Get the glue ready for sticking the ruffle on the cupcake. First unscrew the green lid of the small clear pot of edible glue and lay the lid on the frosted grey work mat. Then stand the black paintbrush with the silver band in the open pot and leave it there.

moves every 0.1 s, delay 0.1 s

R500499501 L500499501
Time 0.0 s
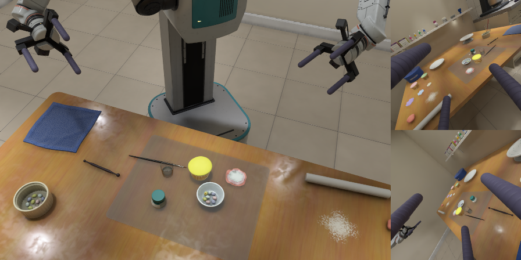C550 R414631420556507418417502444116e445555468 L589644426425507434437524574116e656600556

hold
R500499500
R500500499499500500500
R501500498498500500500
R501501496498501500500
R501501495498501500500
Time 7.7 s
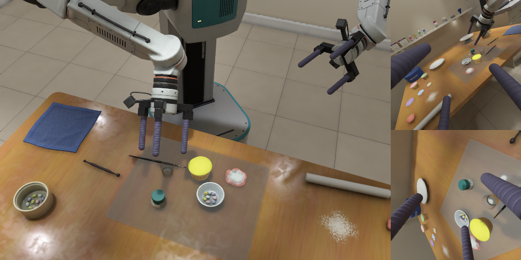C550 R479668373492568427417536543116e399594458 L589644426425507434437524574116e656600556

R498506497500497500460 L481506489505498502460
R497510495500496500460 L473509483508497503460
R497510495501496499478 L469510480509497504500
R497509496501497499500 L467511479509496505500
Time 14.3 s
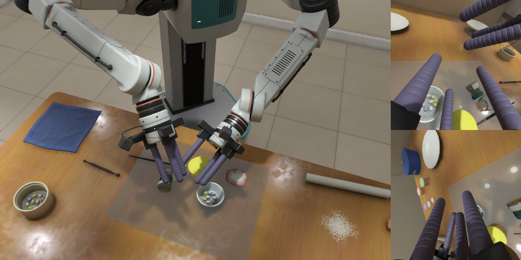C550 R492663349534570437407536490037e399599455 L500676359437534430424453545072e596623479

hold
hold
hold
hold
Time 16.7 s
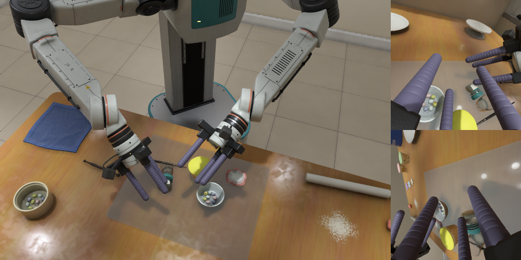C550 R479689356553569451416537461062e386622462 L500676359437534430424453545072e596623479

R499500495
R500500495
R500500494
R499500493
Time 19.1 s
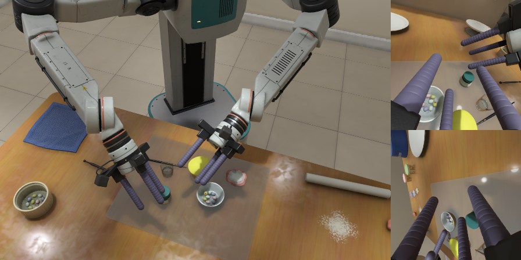C550 R478683347549570447413536466062e390615458 L500676359437534430424453545072e596623479

R502499525500508500500
R502499521500507500500
R502499517500505500500e494512505
R501499510
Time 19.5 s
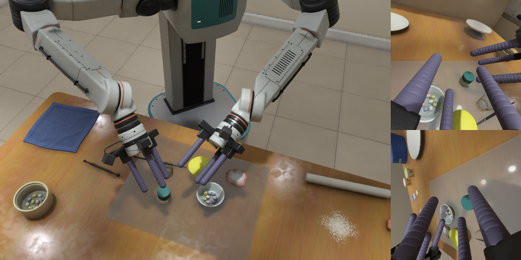C550 R479682357543569442410536477062e385617464 L500676359437534430424453545072e596623479

hold
hold
R501498501500500500500
hold
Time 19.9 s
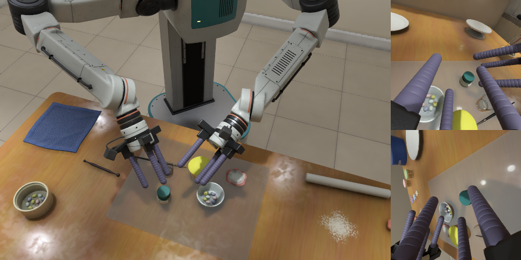C550 R479683360541569441409536479062e384620465 L500676359437534430424453545072e596623479

hold
hold
hold
R502507499
R506515496500501500500
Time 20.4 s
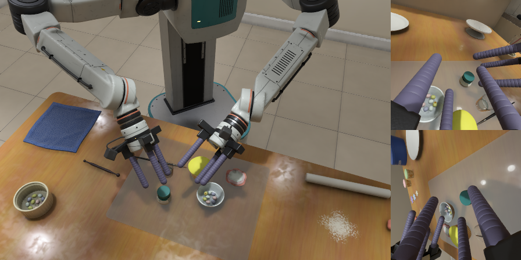C550 R480683359541569441409536479062e384620465 L500676359437534430424453545072e596623479

R507517494
R506514494500501500500
R505510495
R504506496
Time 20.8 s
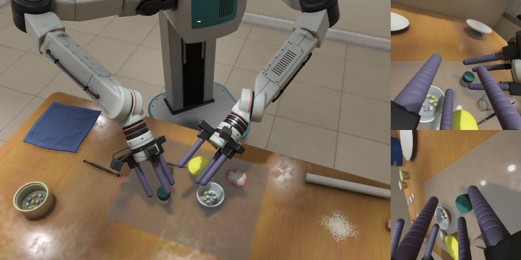C550 R482690356540570441409536480062e389615460 L501676358437534430424453545072e596623479

R502503499
hold
hold
R500498502500500500476
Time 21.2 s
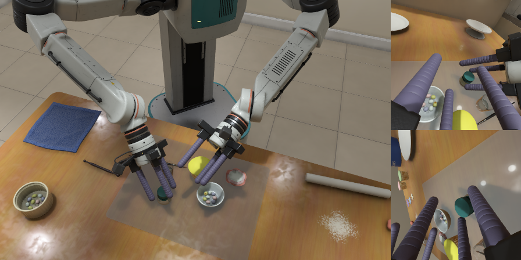C550 R483692355540569441409536480062e391614458 L500676359437534430424453545072e596623479

hold
hold
hold
hold
hold
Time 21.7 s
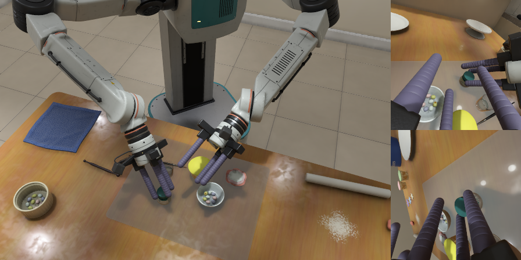C550 R483692355540570441409536480042e391614458 L500676359437534430424453545072e596623479

hold
R500498501500500500496
hold
hold
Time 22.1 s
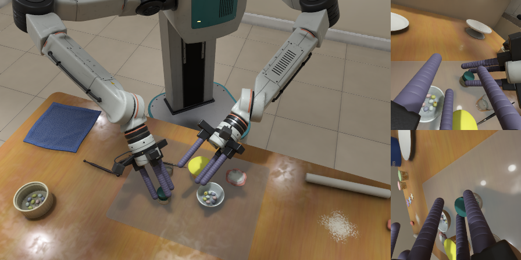C550 R483692355540570441409536480042e391614458 L500676359437534430424453545072e596623479

hold
R501489501
R501479501
R500469502500501500500
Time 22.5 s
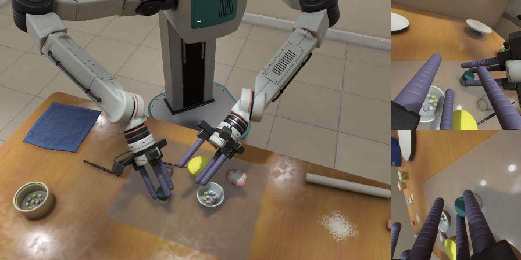C550 R483690355541570441409536480042e390614458 L500676359437534430424453545072e596623479

R500462502
R502458501500501501500
R505458499500501501500
R511464496
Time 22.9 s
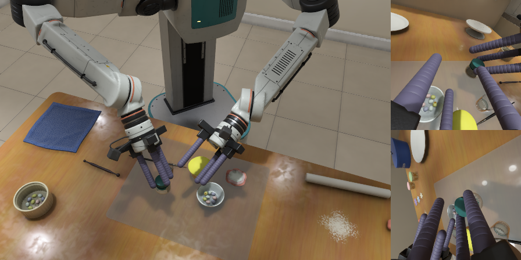C550 R483675355540570440409536482042e389610461 L500676359437534430424453545072e596623479

R517472493500501500500 L500499501
R520484490 L497499498
R522494490499501500500 L494500495
R519498491 L492501493
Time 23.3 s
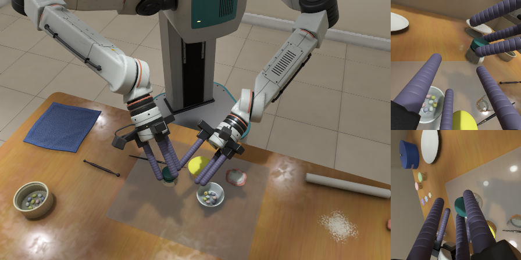C550 R490663352538570440408536483042e396601458 L500676358437534430424453545072e596624478

R516498494 L491499491
R509498498 L491498492
L492498493
L494497495
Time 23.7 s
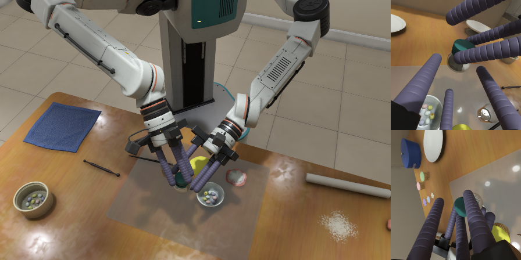C550 R496663348538570439408536483042e402597453 L496677353437535430424453545072e591631477

L495498497
L498498499
hold
hold
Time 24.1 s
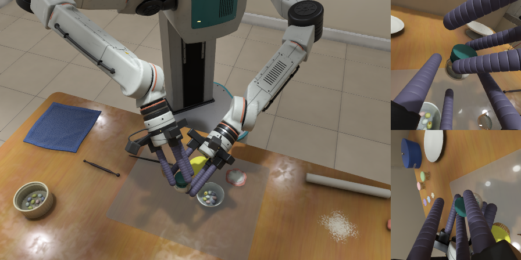C550 R496663348538569439408536483042e402597453 L494677351437534430424453545072e588634476

L500498502500500500471
hold
hold
hold
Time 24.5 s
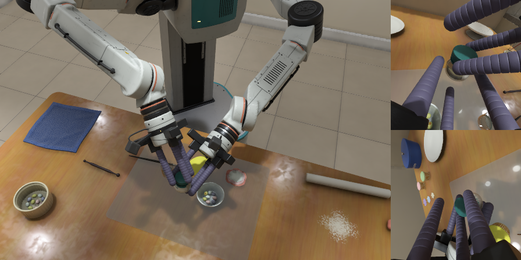C550 R496663348538569439408536483042e402597453 L494676351437535430424453545048e588634476

hold
hold
L500498503499500500496
R501499501500500500512
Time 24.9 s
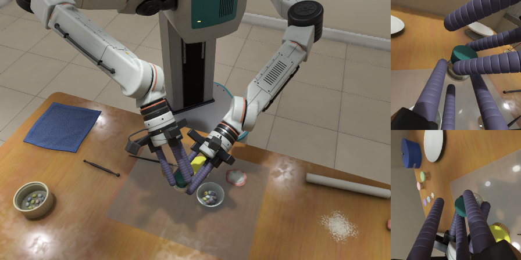C550 R496663348538569439408536483042e402597453 L494676351437535430424453545047e588634476

hold
hold
hold
R500499502501500501500 L500498502500500500490
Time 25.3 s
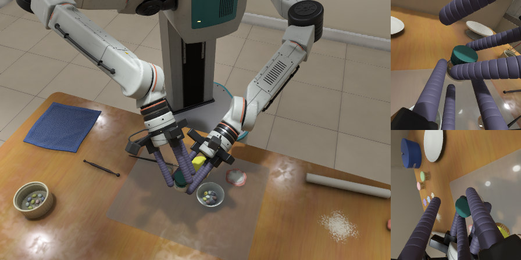C550 R496663348538569439408536483054e402597453 L494677351437534430424453545047e588634476

R499500502506501504500
R498501502512501507500
R499501503514500509500
R500501504515500510500
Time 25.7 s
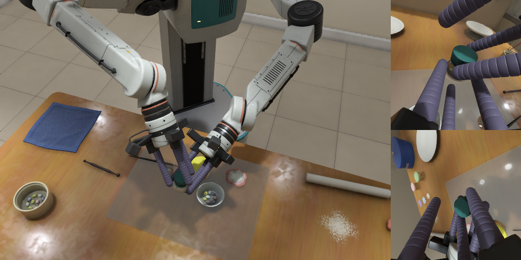C550 R496664348534577446406532487054e406594451 L494676351437534430424453545046e588634476

R499501504515500510500
R499500504515500509500
R499500504515500509500
R499501504514500509500
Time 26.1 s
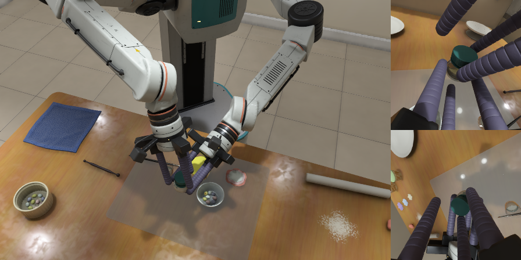C550 R495665349522591465402520493054e419588446 L494677351437534430424453545046e588634476

R499500504514500509500
R498499504515500510500
R498499504515500510500
R499500504513503509500e546504486
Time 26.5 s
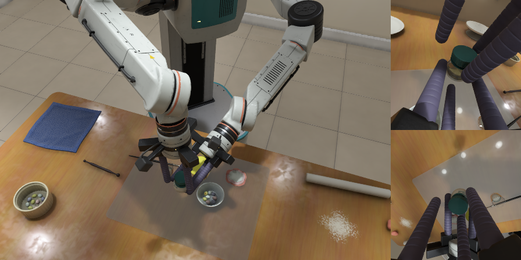C550 R495666351508599487400508496054e435586440 L494676351437534430424453545046e588634476

R500499503508517505500e534501492
R501498502503533501500
R499498502500539500500
R498499502499540500500
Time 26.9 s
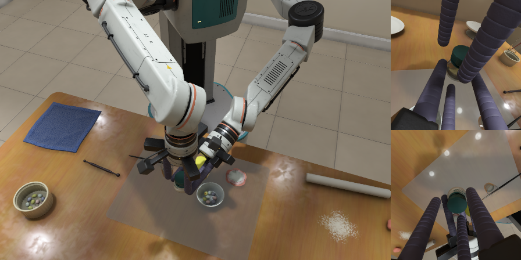C550 R495666351500600501403500522054e447586437 L494676351437534430424453545046e588634476

R500498501499540500500
R501498501500541500500e511500499
R501499501500541500500
R501499501500540500500
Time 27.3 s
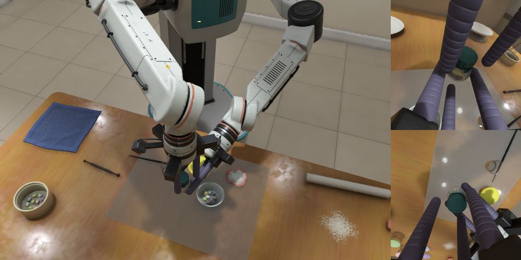C550 R494666351500600500434500575054e449585438 L494677351437534430424453545046e588634476

R499499502500540500500
R500498502500540500500
R500498502500540500500
R501498502500541500500
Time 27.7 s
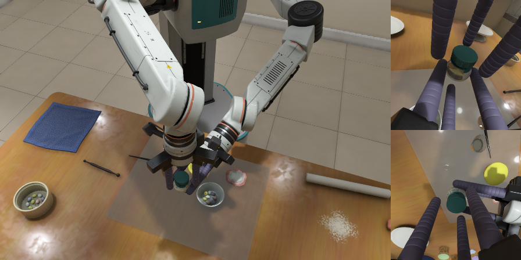C550 R494666351500600500490500600054e450583438 L494676351437534430424453545046e588634476

R500499502500541500500
R500499501500540500500e511499499
R501498501500540500500
R501498501500533501500
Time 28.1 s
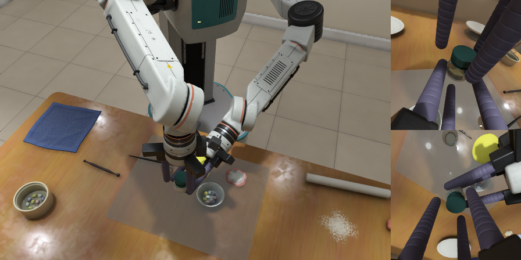C550 R494666351500600500550499586054e453582439 L494677351437534430424453545046e588634476

R500499502500516500500
R500499502499504500500
hold
hold
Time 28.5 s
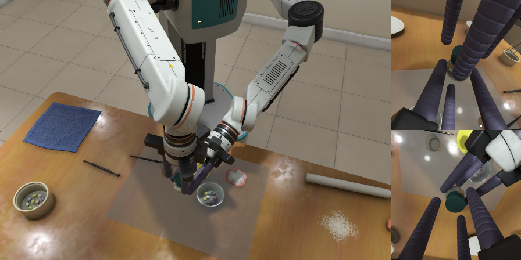C550 R494666351500600500574500567054e454581440 L494677351437534430424453545046e588634476

hold
hold
L500498503
hold
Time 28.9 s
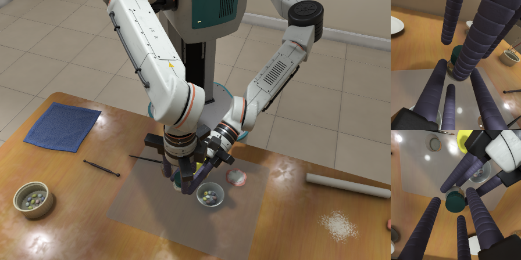C550 R494666351500600500574500567054e454581440 L494677351437534430424453545046e588634476

hold
R500500502500500500488
R500501503500500500473
hold
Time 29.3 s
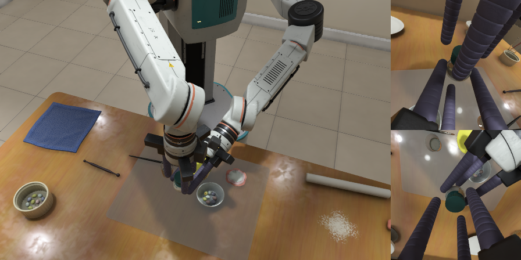C550 R494666351500600500574500567054e454581440 L494676351437534430424453545046e588634476

hold
hold
hold
hold
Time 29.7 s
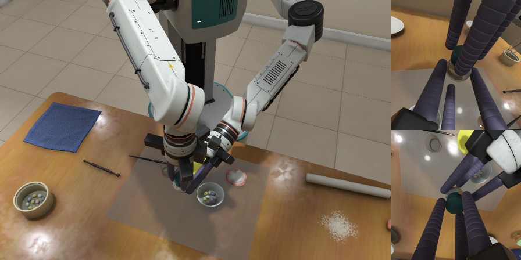C550 R494666352500600500574500567035e454581440 L494676351437534430424453545046e588634476

R500499501500498500500
R500499501500489500500
R500498501500478500500
R500498502500468500500e490513493
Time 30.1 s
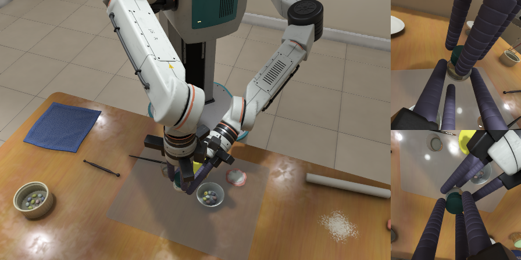C550 R494666351500600500569500572035e454581440 L494677351438534430424453544046e587633476

R500499502500461500490e482519490
R500499502500458500500
R500499501500458500500 L499498504
R501498501499460501500
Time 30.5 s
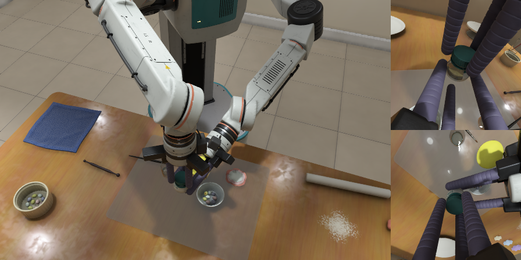C550 R494666352501600500522499598034e447585437 L494677351438534430424453544046e587633476

R501498501499460501500
R500498501499460500500
R500498501499460500500
R500499501499460500500
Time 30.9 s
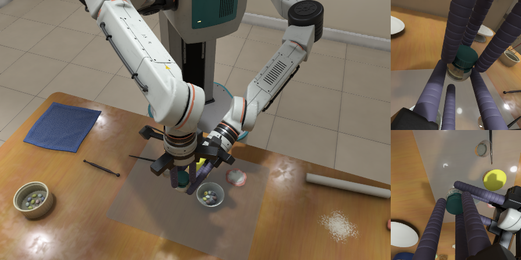C550 R494666352500600501461500592034e446587437 L494676351437534430424453545046e588634476

R501499501499461500500
R501498500499461500500
R500498500499460500500
R500498501499460500500
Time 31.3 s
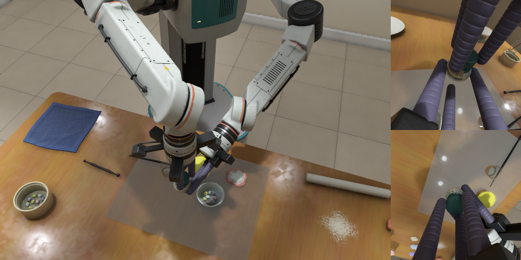C550 R494666352500600501415500553034e445588436 L494676351438534430424453545046e588633476

R500498501499460500500
R501498501499460500500
R501498500499460499500
R501499500499461499500
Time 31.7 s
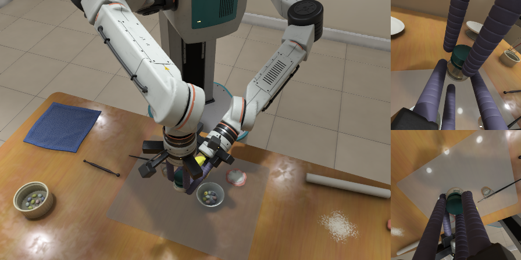C550 R494666352499600501400500495034e444590436 L494676351438534430424453545046e587633476

R501499501498461499500
R501498501498460499500
R501498501499460499500
R501498501499460499500
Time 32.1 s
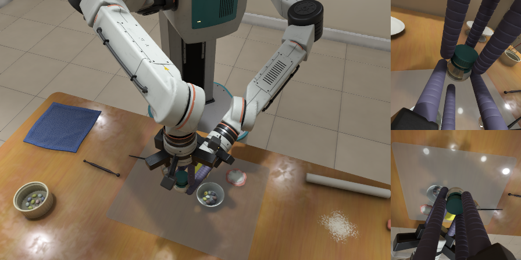C550 R494666352500600501421500439034e443591435 L494676351438534430424454545046e587633476

R501498500499460499500
R501498501499460499500
R501498501499460499500e503502498
R501498501499460499500
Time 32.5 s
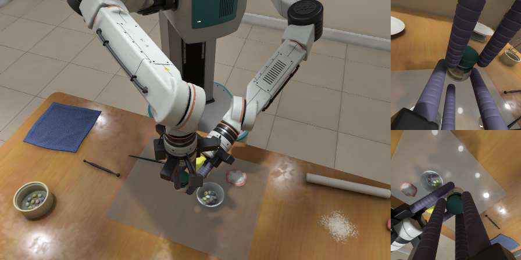C550 R494666352499600501471501404034e443591435 L494676351438534430424454545046e587633476

R501498501499461499500
R501498501500461499500
R501498501500460499500
R501498501499460499500
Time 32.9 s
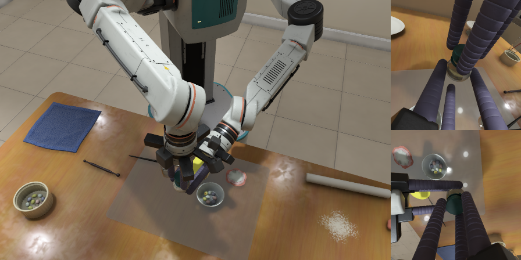C550 R494666352499600501531501405034e443591435 L494676351438535430424453545046e587633476

R501498501499460499500
R501498501500461499500
R501498501500461499500
R500497501500472500500
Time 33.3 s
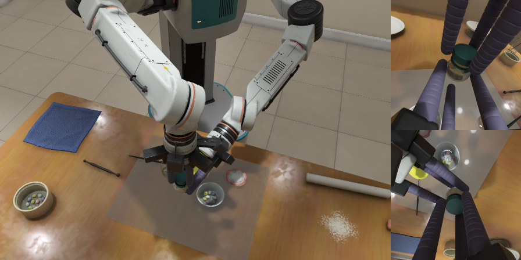C550 R494666352500600500580500440034e442592435 L494676351438534430424453545046e588633476

R500494501
hold
hold
R500499502500500500500
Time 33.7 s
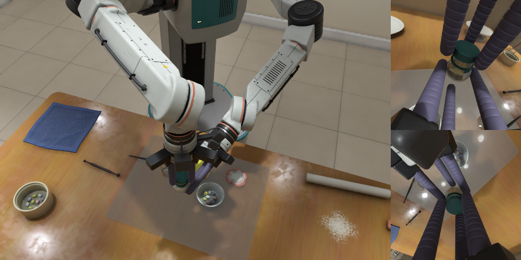C550 R494664351500600500592500462034e442592435 L493676351437534430424453545046e588634476

hold
R501498502
R501491501
R500483502500502500500
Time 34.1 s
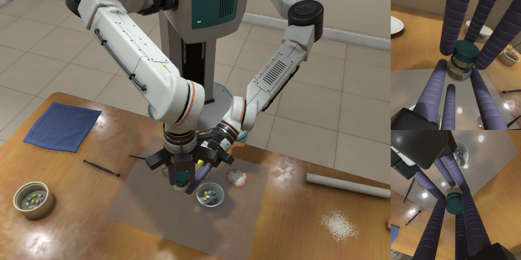C550 R494664352500600500592500462034e442592435 L493676351437534430424453545046e588634476

R489480505500505500500
R474483508499509500500
R461490510500511500500
R455496512501513500500
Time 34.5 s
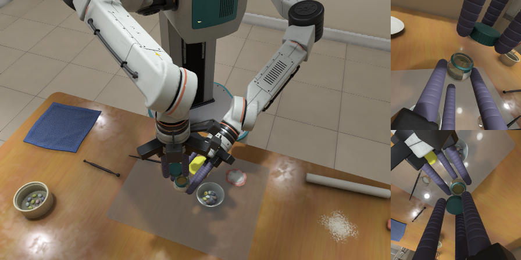C550 R489657353500600500589500455034e437589438 L494676351437534430424453545046e588634476

R454504512501513500500
R456512512500513501500
R462523511500513501500
R470533509500513501500
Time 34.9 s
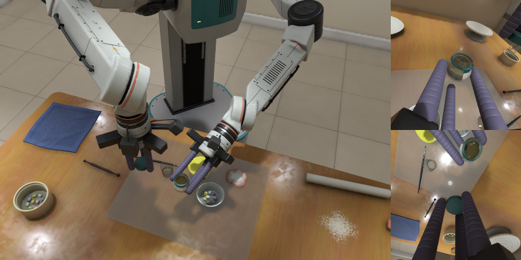C550 R469659357501600500579500438034e421590444 L493676351437534430424453545046e588634476

R480540506500514500500
R490544503500513500500
R496543502500512500500
R499539502500511500500
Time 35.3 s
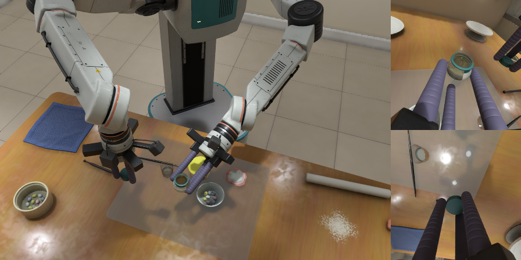C550 R459677360500600500564500423034e412598445 L494676351437534430424453545046e588634476

R501534502499510500500
R501530502499509500500
R500525501500507500500
R500521501500506500500
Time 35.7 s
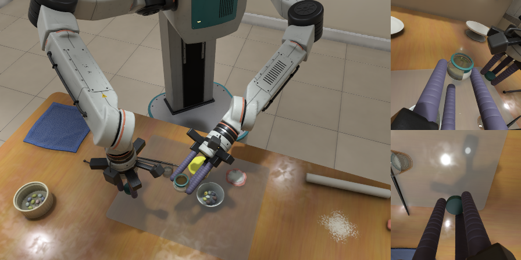C550 R459694360500600500551500414034e411604443 L493676351437534430424453545046e588634476

R501515501
R500511502499501500513
R500506502
hold
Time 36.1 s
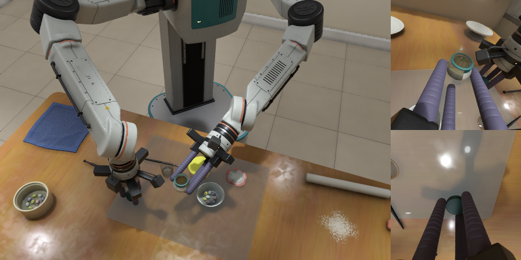C550 R459702360500600500546501411034e412607441 L494676351437534430424453545046e588634476

hold
hold
hold
R501484501498499499500
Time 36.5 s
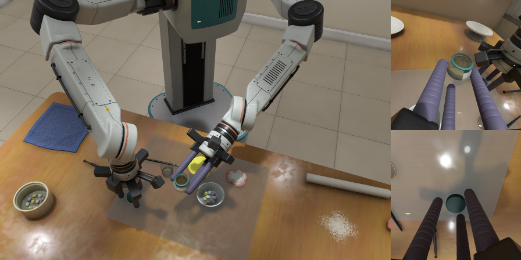C550 R459703360500600500546500411047e412608441 L494676351437534430424453545046e588634476

R501469500496498497511
R502460500492496494500
R503458499489494491500
R507457498487493490500
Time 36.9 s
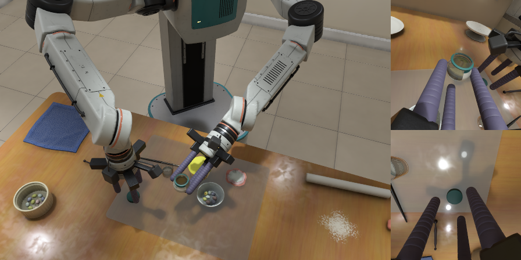C550 R459692359505600493549492413058e406606446 L494676351437534430424453545046e588634476

R511458497487493490500
R519461496487493489500
R526464495487493489500
R531468494487493490500
